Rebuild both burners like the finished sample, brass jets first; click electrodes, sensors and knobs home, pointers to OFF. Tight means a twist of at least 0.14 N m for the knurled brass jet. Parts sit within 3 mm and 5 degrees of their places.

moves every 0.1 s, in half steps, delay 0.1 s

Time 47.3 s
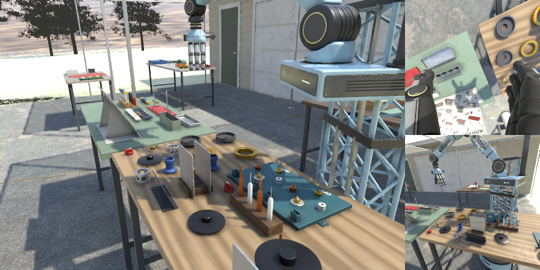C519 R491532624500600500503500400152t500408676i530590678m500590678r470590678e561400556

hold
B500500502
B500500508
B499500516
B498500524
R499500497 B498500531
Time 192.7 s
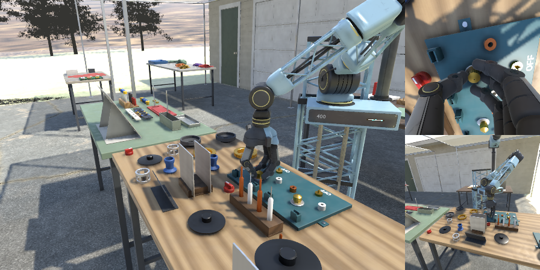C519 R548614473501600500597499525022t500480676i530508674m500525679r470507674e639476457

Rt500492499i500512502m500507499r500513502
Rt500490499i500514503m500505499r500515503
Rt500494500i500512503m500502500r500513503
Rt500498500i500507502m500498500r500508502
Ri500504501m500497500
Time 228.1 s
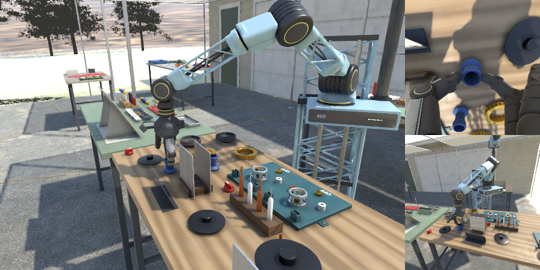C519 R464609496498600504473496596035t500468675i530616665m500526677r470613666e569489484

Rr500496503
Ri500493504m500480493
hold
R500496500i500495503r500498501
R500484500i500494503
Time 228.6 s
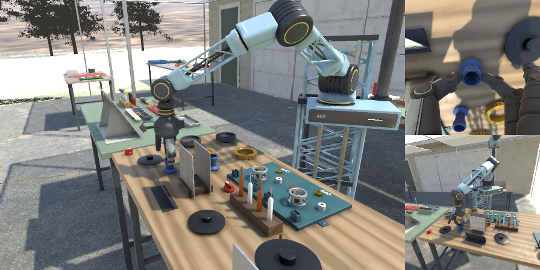C519 R464609496498600504473496596035t500469675i530605672m500527677r470608670e569489484

R500466500
R500436500r500497501
R503410499i500496502r500496502
R510396497i500496502r500495503
R521394495i500496502r500494503e538450506
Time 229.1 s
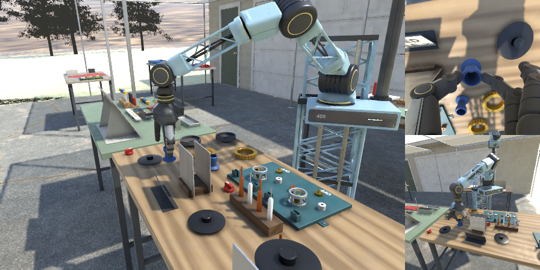C519 R465594496498600504473496596035t500469675i530599675m500527677r470604672e572483485

R543394488
R567398480
R592412477i500498500r500497501
R609432473
R616460469m500479493r500497501
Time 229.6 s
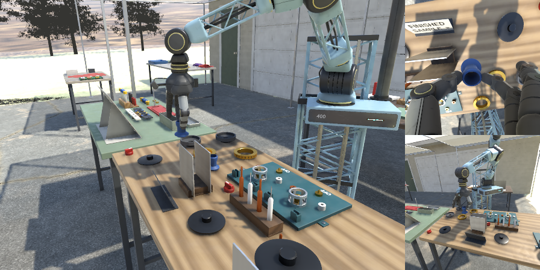C519 R485567491498600504473496596035t500469675i530594676m500527677r470597675e596461487

R618482470e600452495
R618496470e598460496
R619502468e594460506
R620508470
R618520472
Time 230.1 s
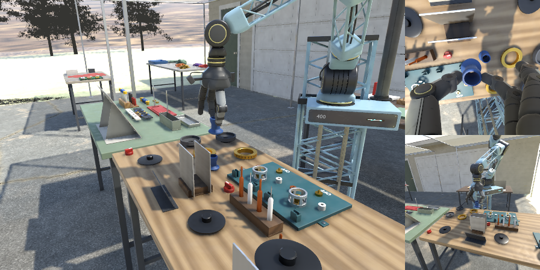C519 R513565483498600503473496596035t500469675i530594676m500527677r470595676e618450487

R616540469
R614558470
R602574474
R582582480
R554580486
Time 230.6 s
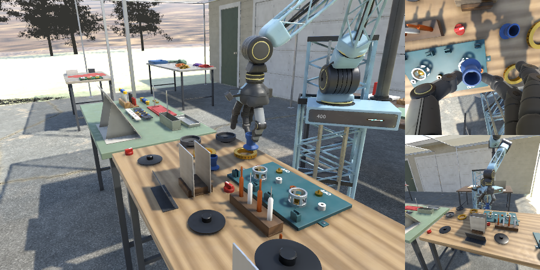C519 R543580475498600504473496596035t500469675i530594676m500527677r470595676e637445488

R533568493
R514546497
R504526500
R500510500
hold
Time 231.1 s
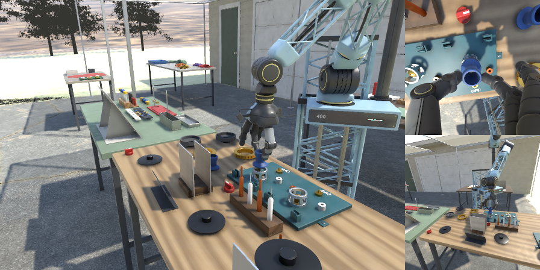C519 R549594474499600504473496596035t500469675i530594676m500527677r470595676e636449483

R500498500
hold
hold
R500502500502500501500
R500506500
R501508498
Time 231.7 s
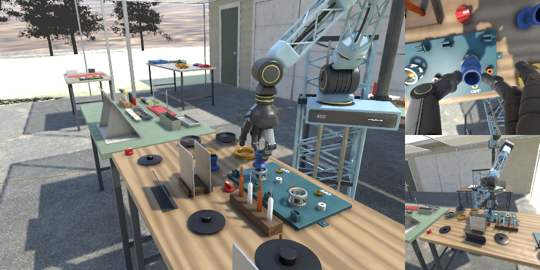C519 R549595474498600505473495596035t500469675i530594676m500527677r470595676e636449482

R500508500
R499510502
R500510500
R500510500
R500508500
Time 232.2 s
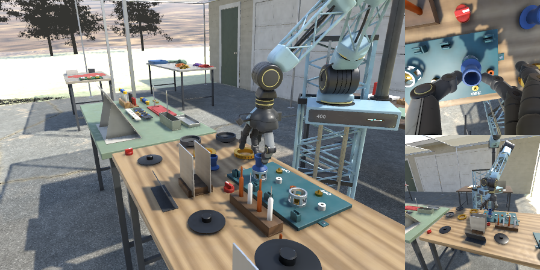C519 R549598473498600505473495596035t500469675i530594676m500527677r470595676e635451481

R500498500
hold
hold
hold
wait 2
R502498501
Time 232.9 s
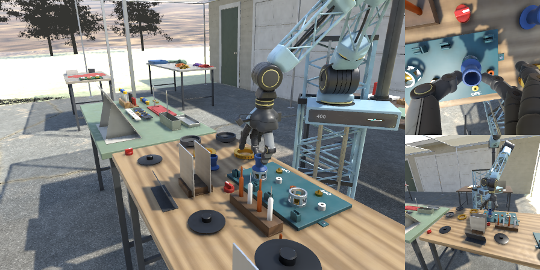C519 R549598473498600505473495596035t500469675i530594676m500527677r470595676e635451480

R502500501t500510497m500484495
R502502501t500503499m500494498
Rt500499500m500501500
hold
R500498500t500499500
R500484500t500499500m500501500
R499468502t500497500i500502499m500503500r500502499
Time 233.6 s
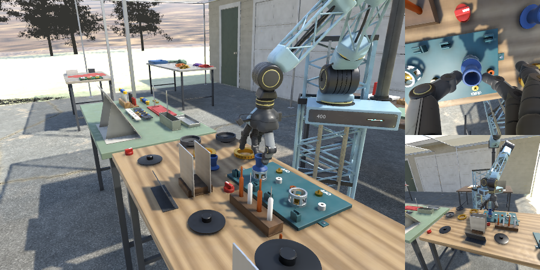C519 R549598473498600505473495596039t500467675i530594676m500529677r470595676e635451481

R491458507t500493500i500511495m500508500r500511494
R475460514t500494500i500517491r500517491
R453476527i500520488r500517490
R434492544i500518487r500515490
R415500556i500512491r500513490
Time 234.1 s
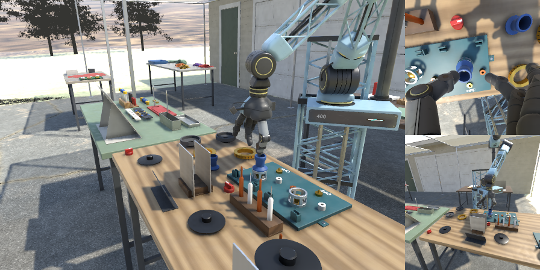C519 R542589478498600505473495596053t500461675i530613666m500537678r470612667e635448485

R402500561i500508494r500510492
R399500564r500506495
R401502563i500503498
R414512557498502499500e423528501
R429524548i500501499r500501499
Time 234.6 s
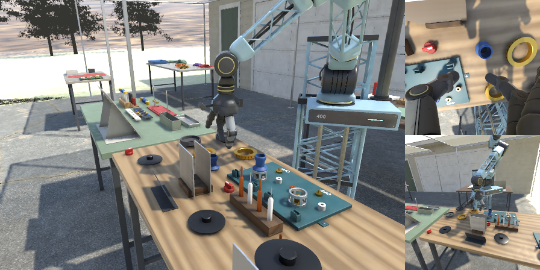C519 R515590496499600504473496596053t500461675i530625657m500537678r470624658e609454486

R452542531499500502500
R471552519
R488544508i500503497
R497528501
R503512499
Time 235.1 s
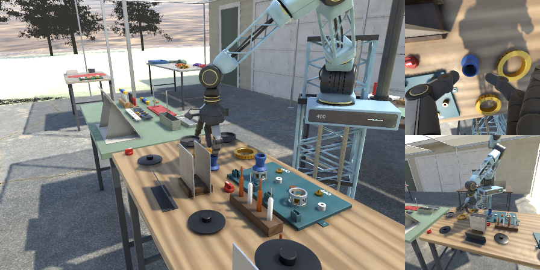C519 R507601501499600504473496596053t500461675i530622659m500537678r470624657e599461485

hold
R500500500
hold
R500500500
R501506498
R501514496t500501500i500502498m500499500
R501526496t500500501m500500501
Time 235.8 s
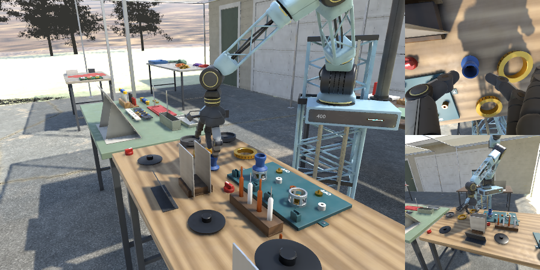C519 R507602501498600504473496596053t500461675i530623659m500537678r470624657e598461484

R501534498t500503500i500501499m500495500r500499501
R501530498t500501500i500503497m500499500r500501500
R501518498i500503497m500499500
R500508500t500506499i500502498m500491498r500497502
Rt500501500i500503497m500499500r500499501
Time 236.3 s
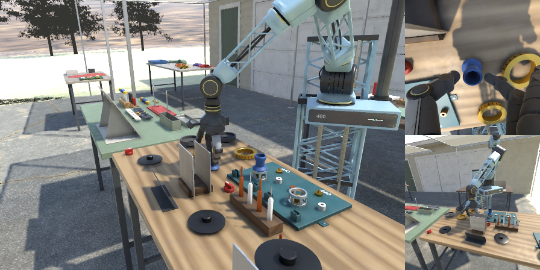C519 R507609500499600504473496596050t500462676i530621660m500535678r470625656e595465483

Rt500502500m500497500
Rt500507499i500501499m500491498r500500499
Rt500512498i500497503m500483496r500495504
Rt500514497i500494505m500480494r500492506
Ri500493505r500492506
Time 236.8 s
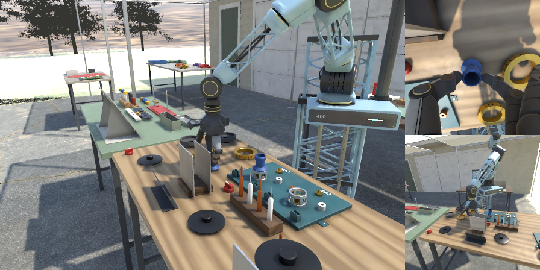C519 R507609500499600504473496596037t500467675i530619662m500528677r470620661e595465483

Rt500514497i500493505m500480494r500492506
Ri500494504r500492505
Ri500493504r500492505
Rt500513496i500494504m500479493r500492505
Ri500494504r500492505
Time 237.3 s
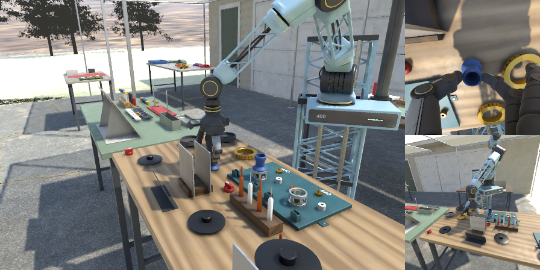C519 R507609500499600504473496596036t500469675i530609669m500528677r470608669e595465483

R500498500i500494503r500492505
R500484500i500497501r500494503
R503464497
R513436488i500497501
R528410472i500495502r500498501
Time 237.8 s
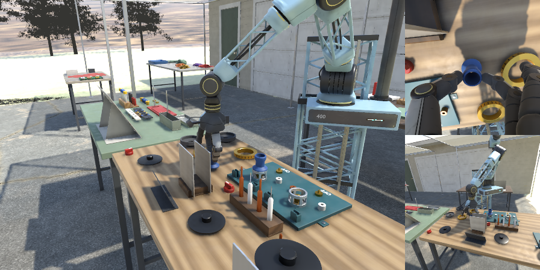C519 R507606500498600504473496596036t500469675i530601673m500528677r470598675e597463483

R545398453e585452506
R561402435i500496502r500497501
R575426421
R582452413
R585476410
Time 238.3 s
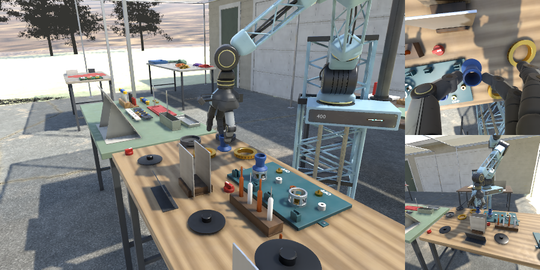C519 R520583486498600504473496596036t500469675i530596676m500528677r470594677e619451486

R585492410
R583498411
R582500413
R584500414e563506485
R584500412
